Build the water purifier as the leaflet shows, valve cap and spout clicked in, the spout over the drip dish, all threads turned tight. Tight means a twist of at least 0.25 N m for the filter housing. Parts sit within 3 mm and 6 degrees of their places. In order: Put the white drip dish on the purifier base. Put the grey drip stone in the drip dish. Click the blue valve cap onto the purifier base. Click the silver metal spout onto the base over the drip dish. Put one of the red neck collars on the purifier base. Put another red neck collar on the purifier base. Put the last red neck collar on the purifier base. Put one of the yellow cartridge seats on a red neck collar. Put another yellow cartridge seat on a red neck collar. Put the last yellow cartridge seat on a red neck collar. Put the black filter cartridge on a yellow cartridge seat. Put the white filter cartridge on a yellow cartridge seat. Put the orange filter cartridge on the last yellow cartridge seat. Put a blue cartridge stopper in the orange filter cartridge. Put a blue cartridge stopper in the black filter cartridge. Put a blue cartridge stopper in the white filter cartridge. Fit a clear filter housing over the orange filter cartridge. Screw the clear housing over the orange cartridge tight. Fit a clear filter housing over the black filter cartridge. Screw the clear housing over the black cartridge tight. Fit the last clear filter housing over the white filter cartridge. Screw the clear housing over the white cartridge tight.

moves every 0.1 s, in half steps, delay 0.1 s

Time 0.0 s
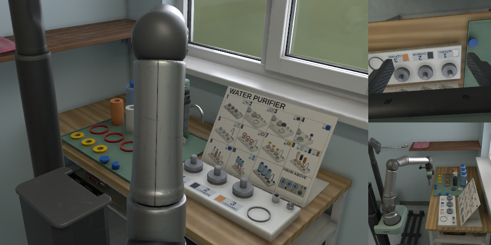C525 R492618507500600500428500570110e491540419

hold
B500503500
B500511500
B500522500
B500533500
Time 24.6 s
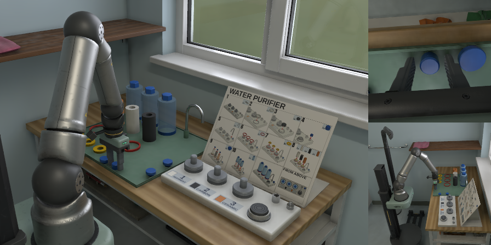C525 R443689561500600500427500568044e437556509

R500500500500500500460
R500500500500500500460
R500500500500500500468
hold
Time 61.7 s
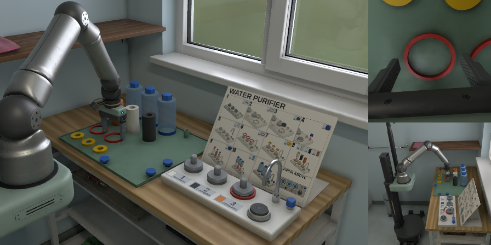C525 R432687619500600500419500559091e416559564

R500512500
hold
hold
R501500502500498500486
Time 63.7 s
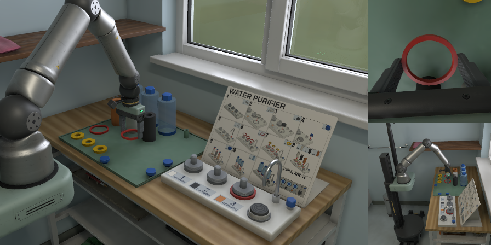C525 R455676600500600500420500560080e427547552

R583482429498504501500
R583482429
R580482429500504500500
R580482429
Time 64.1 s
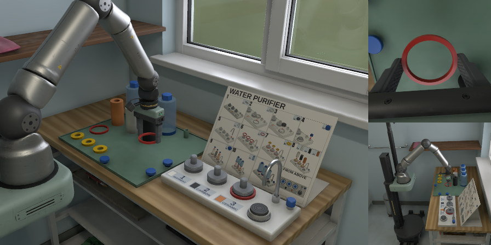C525 R473673584499600500422500563080e438543542

R583482429500504500500
R583482429
R581480430499504498500
R580482429
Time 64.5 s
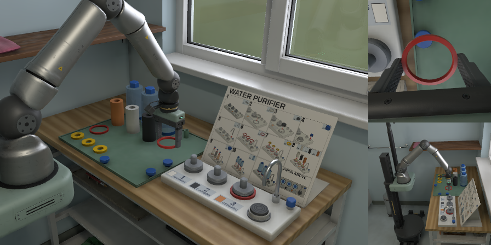C525 R492668568500600500424500565080e447541531

R581482430500504500500
R583482429
R581484428500504500500
R580486429
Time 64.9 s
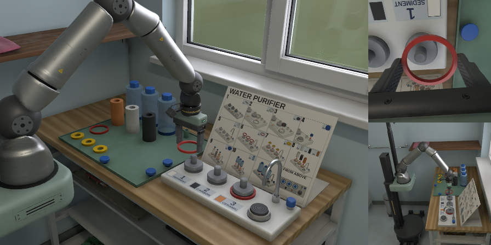C525 R512664551500600500426500567080e457541519

R579490432500504500500
R574498438
R561508447
R539516464
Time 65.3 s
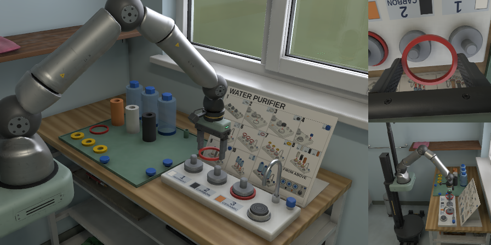C525 R527663538499600500427499568080e463544513

R520518484
R507512496
hold
hold
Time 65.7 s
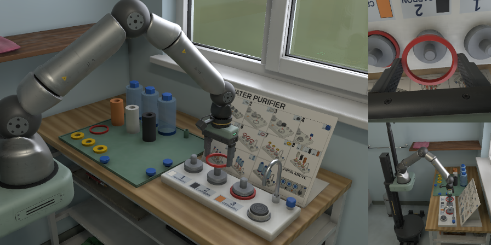C525 R531666535499600500427500568080e467548511

hold
R501514502
R501532502
R498548501
R498554501
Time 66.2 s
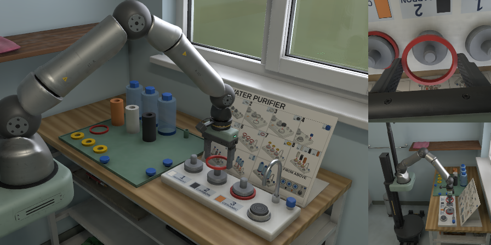C525 R531669535499600500427500568080e468550512

R500550500
R502544499
R500536500
R500526500
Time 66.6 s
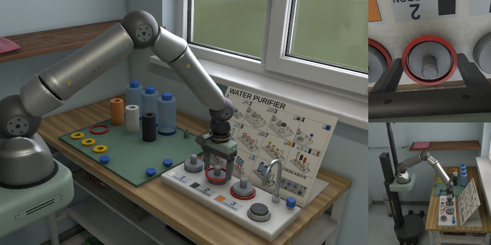C525 R531680535499600500427500568080e473556513

R500514500
hold
hold
R500500500500500500514
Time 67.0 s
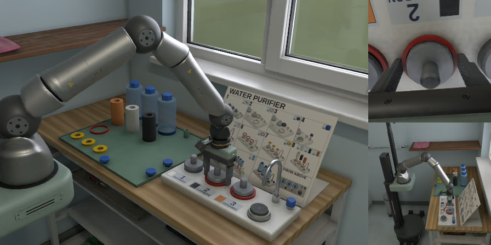C525 R531684535500600500427500568080e474559514

hold
R500498500
hold
R500498500
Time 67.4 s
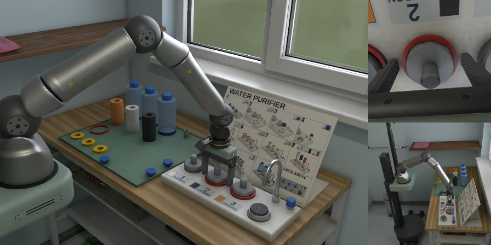C525 R531684535500600500427500568094e474559514

R500486500
R497470499
R489444505
R477426513500502500500
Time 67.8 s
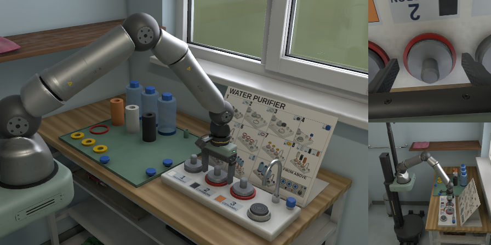C525 R531679535500600500427500568094e471554513

R452430525500506500500
R429448534500510500500
R414468541500512500500
R408484543500512500497
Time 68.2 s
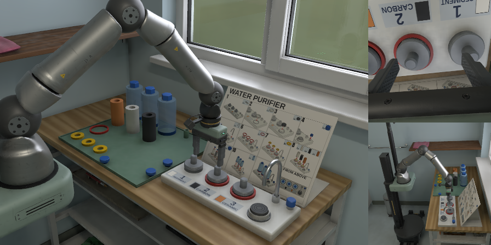C525 R521666540500600500430500571094e462544515

R407496544498512501500
R406502547498514501500
R406508547500514500500
R408510546501512502500
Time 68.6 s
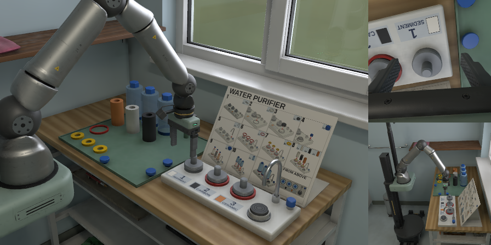C525 R500664550500600500438500578091e450536521

R409510547501512502500
R412510552500512500500
R412512555500512500500
R416512557500512500500
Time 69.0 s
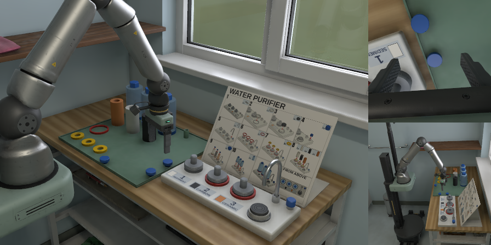C525 R477667562500600500446500584091e437533530

R419512562500514500500
R420512567501514502500
R424512569501512502500
R427510571500512500500
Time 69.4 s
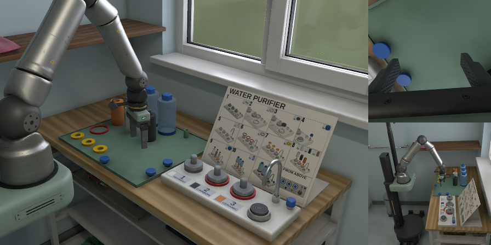C525 R461669574500600500455500589091e429534537

R431510576500512500500
R433512579500512500500
R437512582500512500500
R438510583500512500500
